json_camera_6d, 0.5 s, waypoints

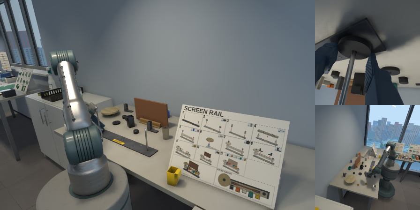R -363 141 1343, 66 66 36, -11 -40 91, 54. Base. Camera 588, -7 -94 -34
{"arm": {"position": [-0.363, 0.141, 1.343], "rotation": [-0.743, 0.642, 0.190, -0.108, -0.395, 0.912], "gripper": 0.054}, "base": [0.000, 0.000, 0.000]}

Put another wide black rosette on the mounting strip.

{"arm": {"position": [-0.363, 0.142, 1.343], "rotation": [-0.745, 0.639, 0.191, -0.106, -0.397, 0.912], "gripper": 0.064}, "base": [0.000, 0.000, 0.000]}
